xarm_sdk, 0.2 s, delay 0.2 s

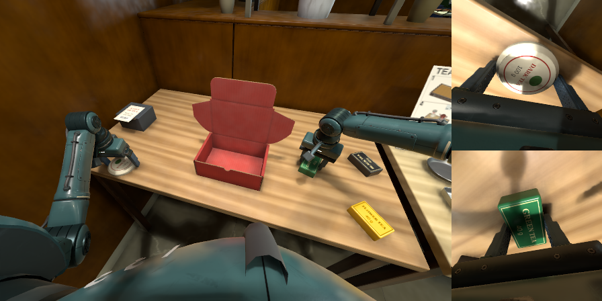R 563 -229 23, 17 -7 -98, 44 90 1, 56. L 454 460 15, 15 1 -99, -12 99 -1, 99. Base. Head 9 46. Camera 109 13 504, 69 11 -71, 16 -99 0
right.set_servo_cartesian([563.0, -229.4, 23.3, 179.2, 10.7, 153.6])
right.set_gripper_position(432)
left.set_servo_cartesian([453.6, 459.6, 15.4, -179.6, 8.8, -172.9])
left.set_gripper_position(767)
base.move(0.0, 0.0, 0.0)
head.move(9.4, 45.6)

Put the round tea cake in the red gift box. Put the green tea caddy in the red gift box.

right.set_servo_cartesian([563.0, -229.3, 34.3, 179.2, 10.7, 153.7])
right.set_gripper_position(369)
left.set_servo_cartesian([453.6, 459.6, 29.4, -179.6, 8.7, -172.9])
left.set_gripper_position(696)
base.move(-0.1, 0.0, 0.0)
